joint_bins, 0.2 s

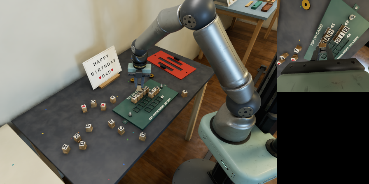R joints 31 31 -32 112 24 43 39, 300 -392 91, 1 0 -100, -90 44 -1, 21. Torso joints 486. Base. Camera 594 367 786, -26 -69 -68, -93 36 0

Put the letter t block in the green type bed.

115 124 111 148 140 119 180 0 128 128 128 128
